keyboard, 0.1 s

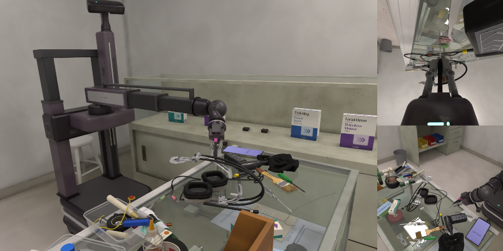R 87 344 854, -11 73 -68, 99 0 -17, 10. Camera 396, -1 26 97, 100 3 0

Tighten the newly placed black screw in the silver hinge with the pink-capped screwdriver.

> f1 w2 x10
